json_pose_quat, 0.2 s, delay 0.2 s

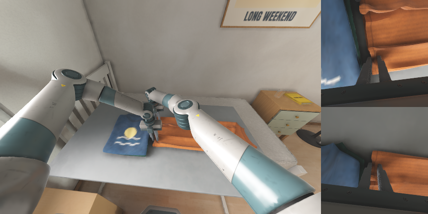R 726 87 16, 0 -14 -99, 0 -99 14, 18. L 555 84 15, 0 -15 -99, 0 -99 15, 18. Base. Camera 140 10 662, 76 7 -65, 9 -100 0
{"right": {"position": [0.726, 0.087, 0.016], "rotation": [0.071, 0.998, 0.001, 0.000], "gripper": 0.018}, "left": {"position": [0.555, 0.084, 0.015], "rotation": [0.077, 0.997, 0.000, -0.002], "gripper": 0.018}, "base": [0.000, 0.000, 0.000]}

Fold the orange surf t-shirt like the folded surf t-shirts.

{"right": {"position": [0.726, 0.079, 0.013], "rotation": [0.085, 0.996, 0.001, 0.001], "gripper": 0.010}, "left": {"position": [0.556, 0.078, 0.014], "rotation": [0.094, 0.996, 0.000, -0.001], "gripper": 0.009}}
